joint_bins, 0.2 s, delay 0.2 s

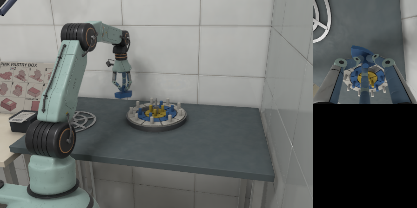R joints 5 23 71 1 74 47, 546 -47 128, 0 0 -100, 61 -79 0, 9, tips 0 -11 146, 11 6 146, -12 7 146. Torso joints 153. Base. Camera -777 -526 600, 90 21 -37, 22 -98 -2

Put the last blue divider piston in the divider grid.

144 133 128 130 123 91 0 128 128 128 128 128 128 128 128 128 128 128 128 128
